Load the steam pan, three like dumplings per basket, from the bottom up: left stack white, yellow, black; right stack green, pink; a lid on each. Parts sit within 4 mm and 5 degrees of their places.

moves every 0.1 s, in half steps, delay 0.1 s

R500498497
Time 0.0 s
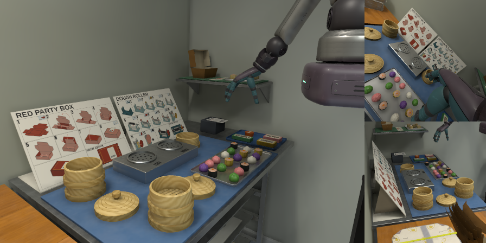C516 R557544504500600500407500536096t515488623i521606624m504606625r487607622l472604602e619417467

B505500500
B518500500
B531500500
B538500500
B533500500
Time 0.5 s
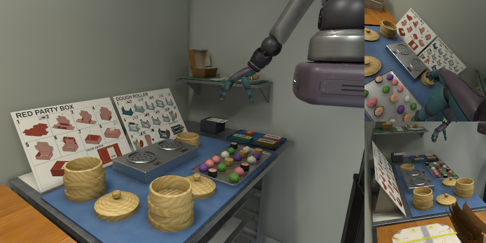C516 R547544507500600500407500536096t515488623i521606624m504606625r487607622l472604602e609417471

R501500499 B518500500
hold
hold
hold
hold
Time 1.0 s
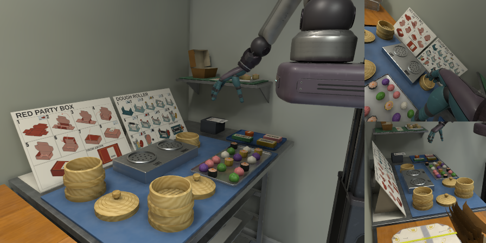C516 R544543509500600500407500536096t515488623i521606624m504606625r487607622l472604602e605417472

hold
hold
hold
hold
hold
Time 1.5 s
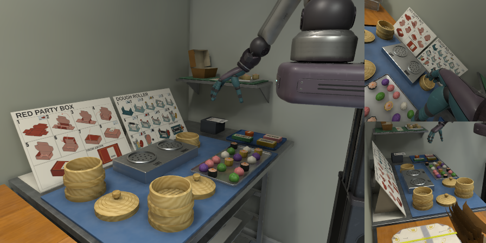C516 R543544509500600500407500536096t515488623i521606624m504606625r487607622l472604602e605417473

Re521510501
Re537516502
Re544522503
Re540520502
Re534518502
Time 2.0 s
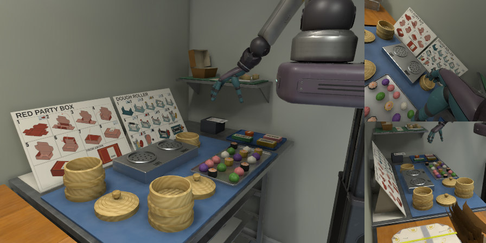C516 R543544509500600500407500536096t515488623i521606624m504606625r487607622l472604602e609419473

Re530516501
Re526516502
hold
Re521514501
hold
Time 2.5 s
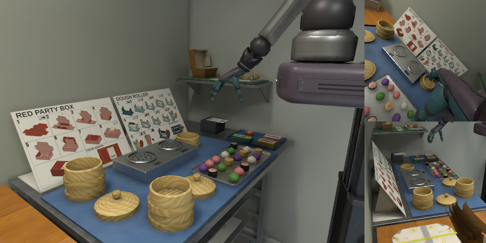C516 R543544509500600500407500536096t515488623i521606624m504606625r487607622l472604602e616422474

Re521516501
R499500496
R491506480
R479512461
R462524430500496500500
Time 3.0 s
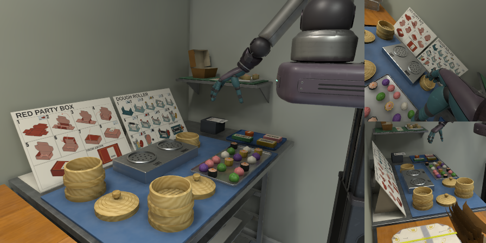C516 R542545507500600500407500536096t515488623i521606624m504606625r487607622l472604602e618424474

R449532403500494500500
R440540384500492500500e441514538
R435542377500490500500
R434542375500490500500
R433542374500490500500
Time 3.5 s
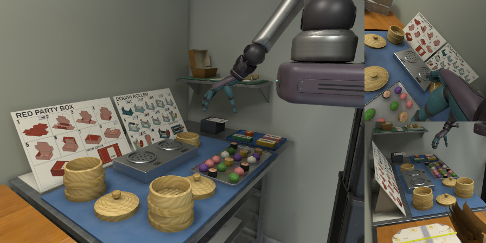C516 R530552485500600500405500531096t515488623i521606624m504606625r487607622l472604602e606427482

R435544374500490500500
R435544374500490500500e384556552
R437544372500488500500e376568548
R435544374500488500500e369578541
R437544375500488500500e359584528
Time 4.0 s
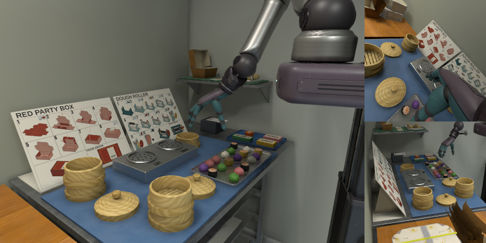C516 R516561460500600500403500524096t515488623i521606624m504606625r487607622l472604602e582439492

R435544374500490500500e353590517
R437544372500490500500e349592501
R437542372500490500500e350594486
R438542374501490501500e352594472
R437542375501490501500e358592457
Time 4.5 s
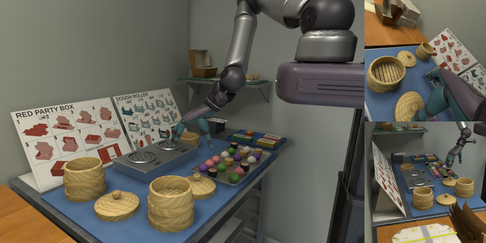C516 R504570437500600500402500518096t515488623i521606624m504606625r487607622l472604602e557453493

R437544375500490500500e366588446
R437542378500490500500e374582432
R447536394e397570434
R459528416e423552445
R475518448e454534464
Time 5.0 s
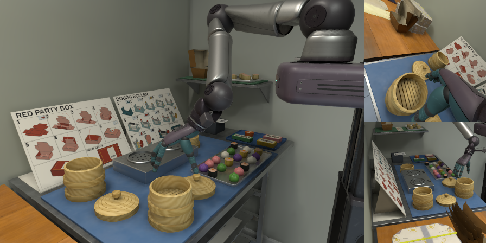C516 R491578413500600500401500511096t515488623i521606624m504606625r487607622l472604602e530471482

R488508475e478518482
hold
hold
hold
hold
hold
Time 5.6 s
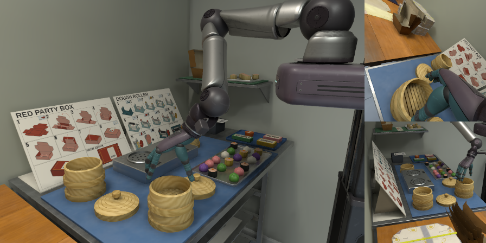C516 R489580408500600500401500511096t515488623i521606624m504606625r487607622l472604602e524475478

R504498501
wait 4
Rt500498499i500503498m500501499
Rt500491496i500511495m500507497r500504498l500501499
Rt500484491i500516491m500515491r500511494l499507495
Rt500481486i500520485m500516488r500515490l499511492
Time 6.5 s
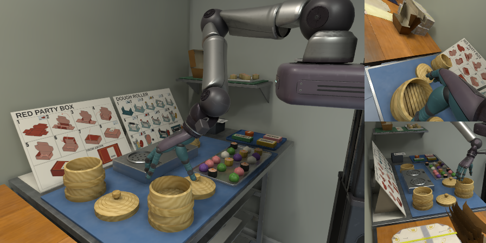C516 R489580408500600500401500511096t515482620i521611622m504611623r487609620l472604602e525475478

Rt500485488i500516488m500515488r500515489l498518484
Rt498492492i500510490m500510491
Rt499497496i500504495r500508493
Rt500499499r500506495
Rt501502503i500494505m500497503r500497503l500499501
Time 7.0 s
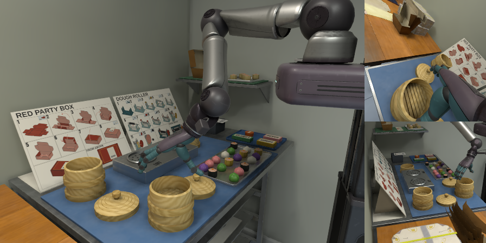C516 R489580408500600500401500511096t514464606i521629607m504630608r487630606l471620589e525475478

R503512500t501504505i500495505m500496505r500495504l501494505
R503528500t500504504i500495504m500496504r500494504l501494505
R503542500t500505504i500494505m500495504r500495504l500494505
R503546500t500504503i500494504m500495504r500496504l500492506
R503544500t500504502i500494504m500495504r500496503l500491506e499542496
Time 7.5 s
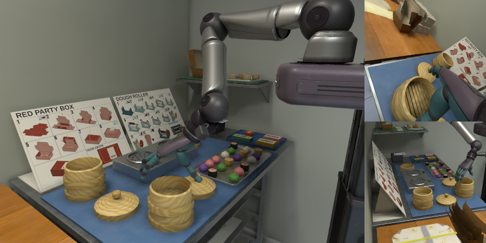C516 R489585408500600500401500511096t515470612i521622614m504624614r487622612l472609599e524478477

R503538500t500503502i500494504m500495504r500495504e500536497
R503526500t500504502m500495503r500495504l500496502e503528500
Rt500505503i500495503m500495503r500495503l500497502
Rt500505503i500495503m500495503r500493504l499500500
Rt500505503i500499500m500496503r500494503l500501499
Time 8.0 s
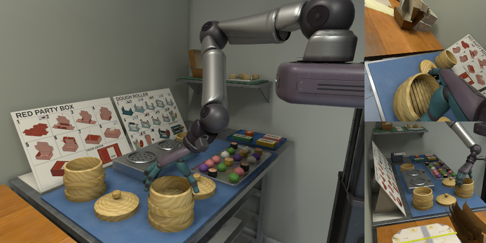C516 R489591408500600500401500511096t515478617i521613620m504615620r488614618l472600604e524484477

Rt500502501i500501499m500496503r500495503
Rt500499499m500495503r500495502l500502499
Rt500503501i500499501m500499500r500498501l500505498
Rt500509503i500496502m500499499
Rt500515505i500493502m500498499r500499500
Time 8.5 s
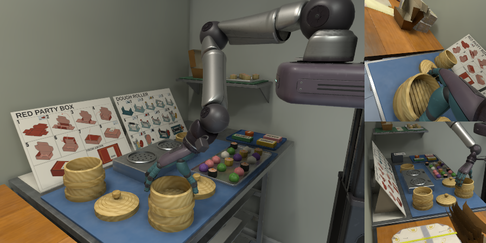C516 R489591408500600500401500511096t515479618i521614620m504613622r488608621l472605602e524484477

Rt499514505i500492503m500495501r500497501
Rt499511503m500494501
hold
Rt499511503r501496501
Rr501495501
hold
R500488500
R500474503t498510502r500497501
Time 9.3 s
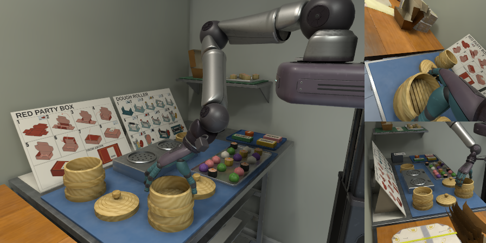C516 R490591408501600500401501511096t516483620i521614619m504613621r487609620l473605602e524484477

R491454521501502501500
R481440548501506501500
R466442584500510500500t497509502i500491503m500493502r501495501e546420536
R455456613500514500500
R449472628500518500500
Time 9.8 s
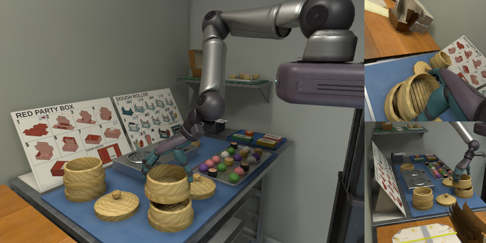C516 R486582417500600500401500515096t516484620i521614619m504614621r487610620l473605602e530471482

R445484635499520501500t496508502r501496501
R445492638500520500500e547458526
R443498640500520500500e539468520
R445500638501520501500e529478514
R442502638501520501500e520482508
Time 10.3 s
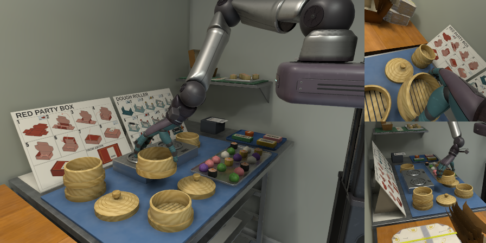C516 R475579442501600500404501527096t514483620i521614619m504614622r488610620l473605602e538463486

R443504637501520501500
R443506637500520500500
R445510635500520500500
R445514633501518501500
R454520611501514501500t498508502e481520493
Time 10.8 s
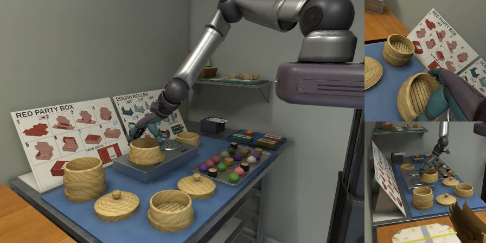C516 R462581473501600500409501541096t514483620i521613619m504614622r488610620l473605602e538460486

R466526581
R481522548
hold
hold
hold
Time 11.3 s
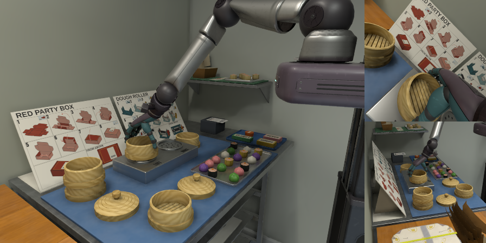C516 R456586486500600500411500545096t514483620i521613619m504614622r488610620l473605602e536464485

Rt499508502r501495502
hold
hold
Ri499491504r500494502
R501498496
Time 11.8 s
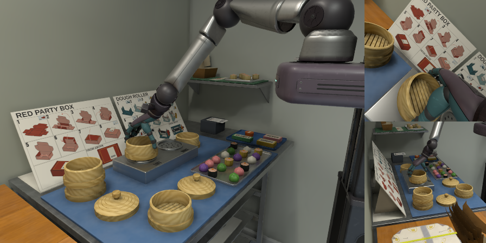C516 R456586487500600500411500545096t515483620i521613619m504614622r488609620l473605602e536464485

hold
hold
hold
hold
R503504500497500500500
R504508501
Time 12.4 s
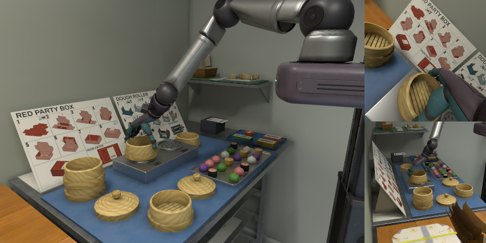C516 R456586486500600500411500545096t515483620i521614620m504613622r487609621l473605602e536464485

R504516501496502501500m501493501r501493502
R503518500
R501518499
R501514499500500500500
hold
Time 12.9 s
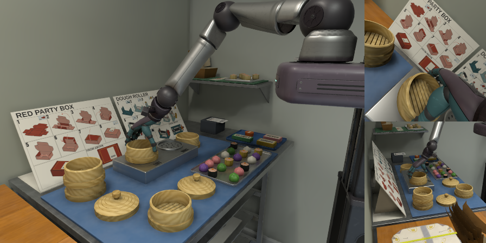C516 R456589486500600498411501546096t516482620i521614620m504613622r487609621l473605602e536467486

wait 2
Rt497506501i500493502m500495501r501495501
R503498500t499502501i500498501m500498501r500498501l500501500
R503496500t500499499i500501499m500501499r500501499
R503492500t500497498i500503498m500503498r500503498l500503498
R501488499t500496497i500505496m500505496r500505497l500505497
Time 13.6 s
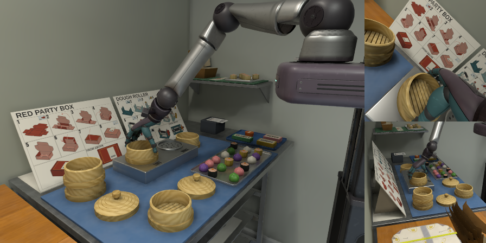C516 R456590486500600498411501546096t516481619i521615619m504614622r487609620l472605602e536468486

R501480499t499491495i500508494m500508494r500513491l500512491
R501462499t499493496i500505497m500506496r500511493
R501444499t498497498m500503498l499507494
R500438500t500500499r500501499l499504496
R501446499i500499500e501448487
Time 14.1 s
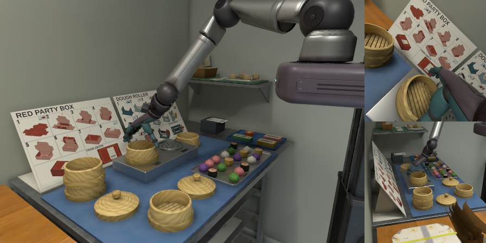C516 R456583486500600498411501546096t514472614i521622614m504622616r487623612l472617593e536460485

R501464499e501470493
hold
R501492499
hold
hold
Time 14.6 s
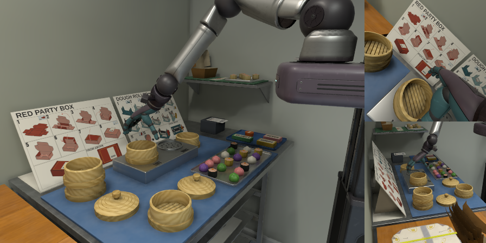C516 R456578486500600498411501546096t515472614i521621614m504622616r487622612l472616593e536456484

hold
Ri500499501m500499500
Rt501503503i498496504m500485503r500491503l499501499
Rt503508506i496491507m500445494r500458504l501480511
Rt500513508i495487508m501431473r502427480l504443508
Rt501512506i496488506m502447461r503435455l507428480
Rr505467455l506451457
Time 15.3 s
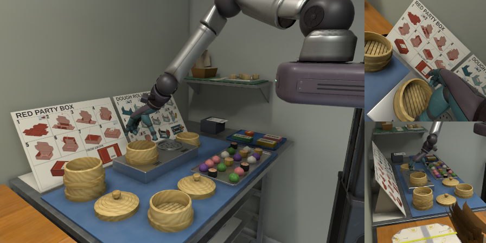C516 R456577486500600498411501546086t516482621i516610622m505556599r486557603l472572606e536456484

Rt499503501m501494487r502493476l505482461
Rm501498493r500499492
Rm500499495r500500497
hold
R507498501t500512501i500493501
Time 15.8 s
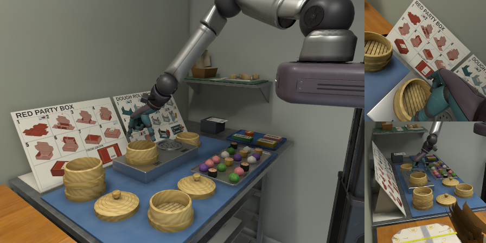C516 R456577486500600498411501546071t515487623i515604624m506543575r490540567l479539560e536456484

R527502509t500517502i500488501
R553504520501502499500t500515501i500489500
R587510534504508499500t500512500i500493499
R613512542506514497500t500511500i500492499
R630516547507520496500t500511500i500489500e600510549
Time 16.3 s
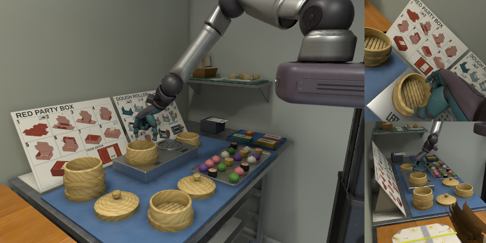C516 R463578489501600499412501547046t515506625i515590626m506543575r490540567l479539560e542456487

R634516548507522496500t500504500i500489500
R635518550508524494500t500502500i500495500
R635516550510524496500t500502500i500497500
R635516550510526496500t500499500e591508524
R637516551510526496500t500504499i500493499m500500499r500500499l500501498e592510519
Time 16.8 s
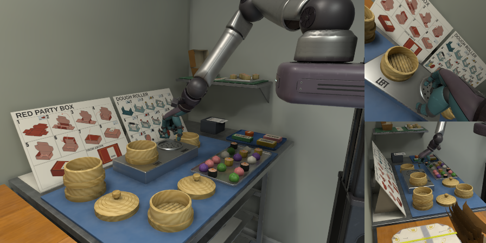C516 R489582500504600504420500560031t515515625i515578625m506543575r490540567l479539560e562458496

R637516551510524493500t500501500i500499500l500501499e591510515
R634516551510524493500t500501500i500501500
R634516551510524493500m500500501
R635518550510526496500
R635518550510526496500e586510500
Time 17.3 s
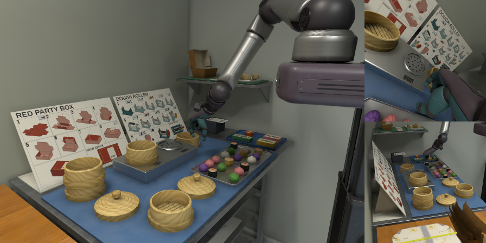C516 R517585511509599510432499573028t515517624i515576625m506543574r490540566l478539559e580460499

R635518550510526496500e586512497
R635516550510524493500e582510493
R635518550510524493500e582512490
R635522550510524493500
R632528550511524494500
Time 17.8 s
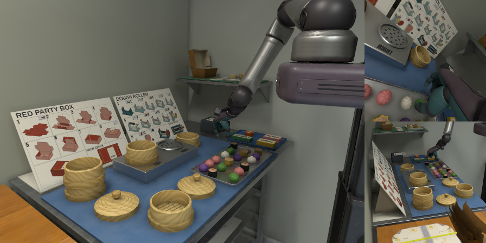C516 R545589522515598514446496584028t515517624i515576625m506543575r490540566l478539559e598462498

R630540550510524496500
R620550546507520496500e558546489
R594564535506514497500e547558492
R563572521503508497500e532566495
R533566509e516566498
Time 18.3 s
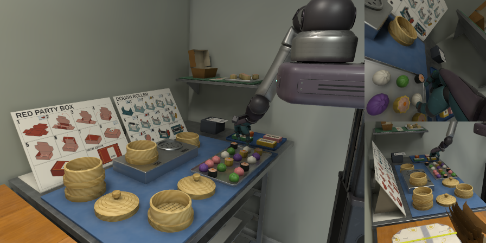C516 R570598532520596517459492591028t515517624i515576625m506543575r490540566l478539559e611469496

R514552503
R504530499
hold
R499502499
hold
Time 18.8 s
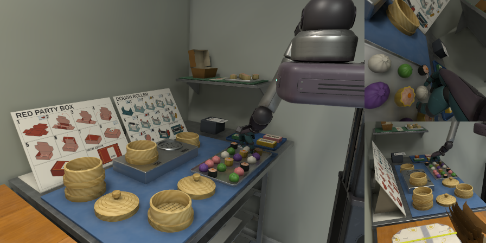C516 R575607533521596517460492591028t515517624i515576625m506543575r490540566l478539559e613478496

R499500499
Rt500502500i500499500
Rt500505500i500495500
Rt500505500
Rt500505500i500495500
Rt500504500i500495500
Rt500501500i500498500
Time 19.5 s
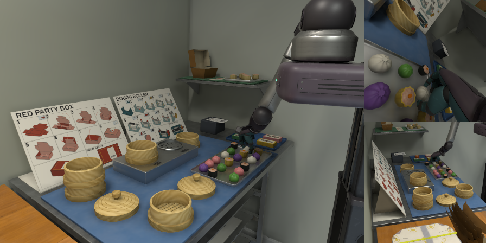C516 R574608533521596517460492591021t515521625i515572625m506543575r490540566l478539559e613479496

Rt500503499i500496499m500500498r500500498l501500499
Rm500500497r500500497l501500498
Rt500506499i500495499m500500497r500500497l500500497
R500490497m500500497
R500478497m500500497r500501498l500500498
R489456495
R470436488500502500500t500504499e483446503
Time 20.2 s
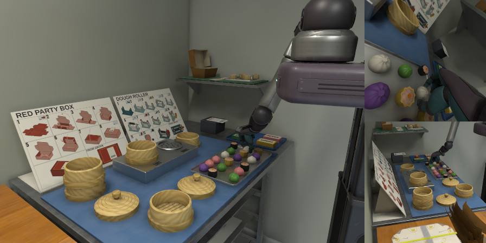C516 R574607533521596517460492591019t515523624i515571625m506543570r490540562l478540556e613478496

R440424476500504500500e465436508
R413424463500506500500e445446511
R392432457500506500500
R380442451500508500500
R375450449500508500500e403480515
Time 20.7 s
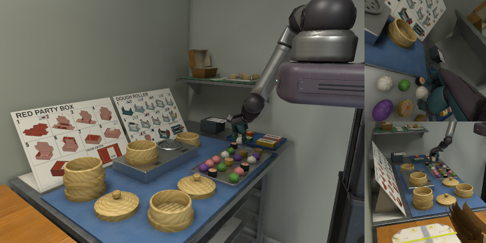C516 R560592528521596517463492593019t515523624i515571625m506543569r490541561l479540555e601465498

R372456449501510499500e404490513
R372460446500510500500
R372462446500510500500
R370462444500508500500
R370462447500508500500e399504495
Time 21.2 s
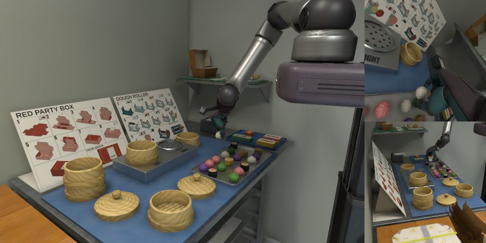C516 R534583518523596516470492595018t515523624i515570625m506543569r490541561l479540555e581464500

R370462447500508500500e401508491
R370462447500508500500e402512486
R372462446500508500500e399508481
R372462446500508500500e396514475
R372462446500510500500e396512469
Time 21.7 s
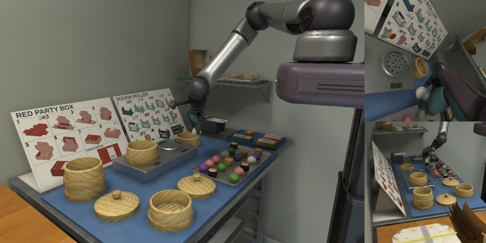C516 R507576507524596514475492596018t515524624i515570625m506543569r490541561l479540555e560466497

R370464447500510500500e398518465
R370470447500510500500e397522460
R369476446500508500500e396530452
R372496446500508500500
R375518449500508500500
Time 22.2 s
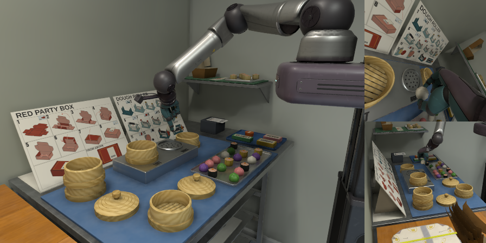C516 R483570498525596513481492598018t515524624i515570625m506543569r490541561l479540555e544469491

R397552457
R427584469500504503500
R461598482
R484590493
R497570497501500501500
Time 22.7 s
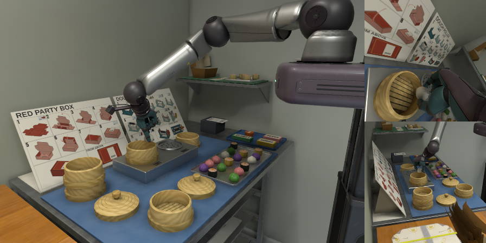C516 R463581490526596511485492599018t515524624i515570625m506543569r490541561l479540555e526482479

R501554499e494544486
R501536499
hold
hold
R501500501
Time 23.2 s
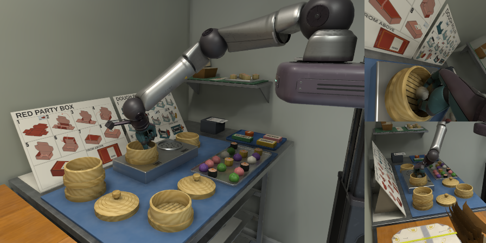C516 R462592489525596512485492599018t515524624i515570625m506543569r490541561l479540555e524491476

hold
Rt499503500i501496499m500501499
hold
hold
R503498500
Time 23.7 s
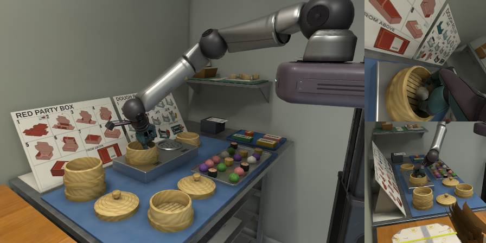C516 R462593489525596512485492599019t514523624i516569625m506544568r490541561l479540555e524491476

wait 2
Rt500503500i500498500
R503496500t500501500i500499500
R503494500t500499500i500501500
R503490500t500496500i500503500
R501474499t500495500i500505500
R503452500t500495500i500503500m500500501r500500501
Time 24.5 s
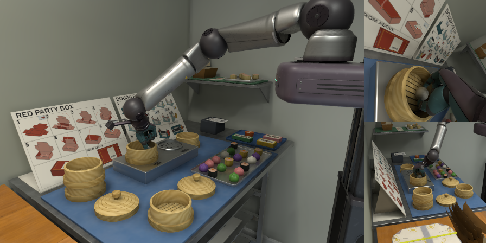C516 R462592490525596512485492599021t514522624i516571625m506544568r490541561l479540555e524490476

R509416503499500501500i500502500m500500503r500500502l500500502
R521392507499498504500i500502500m500500505l500499502
R555394517496498510500t501500500r500500502l501499502
R591416529496496516500t501500500m500500503r500500502l500500502e606418574
R621450539495494523500r500500502l500500502e636432581
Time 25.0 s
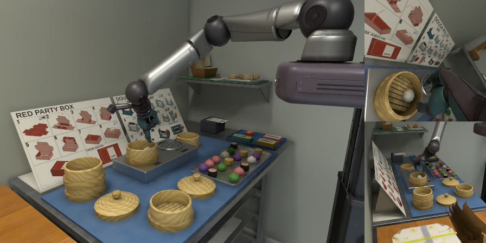C516 R467575491522597511485492598028t515517624i516576625m506544573r490541564l479539558e534474485

R635480544493494524500e651454576
R642504545493492527500r500499501
R644520544492492526500
R642528543493492527500
R641532541493494527500e665496528
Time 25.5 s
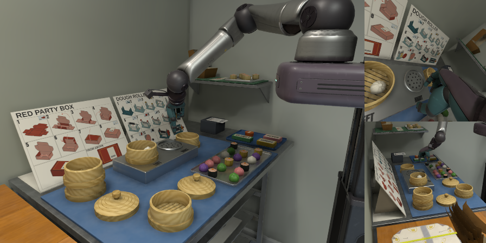C516 R490572500505600508481493598028t515517624i516576625m506544574r490540566l478539559e559467497

R641534541493494527500e673506517
R641536541493494527500e680514504
R639538543493492527500e681518488
R638542541493492527500e685526472
R637548540493492527500e684542455
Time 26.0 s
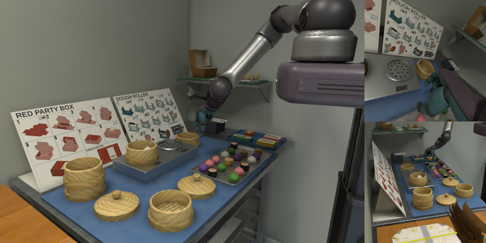C516 R518579509486599504478493597028t515517624i516576625m506544574r490540566l478539559e594468500

R632556539493492527500e676556442
R618574533495494523500
R597592526496496516500
R563598516e555584466
R531594508499498504500
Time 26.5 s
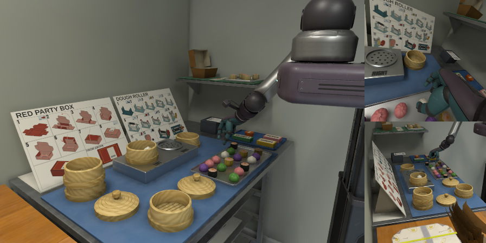C516 R544594517469595498474494596028t515517624i516576625m506544574r490540566l478539559e629483488

R510576501
R501558499
R500532500
R499514499
hold
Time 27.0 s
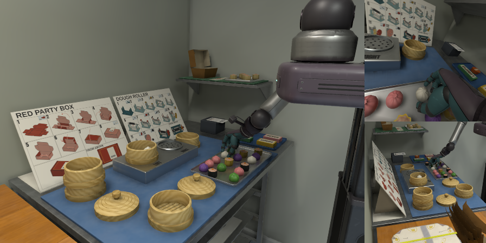C516 R547607518467594497474494596028t515517624i516576625m506544574r490540566l478539559e629493487

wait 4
R499500499
hold
hold
Rt500505500i499496500
hold
Rt500505500i500496500
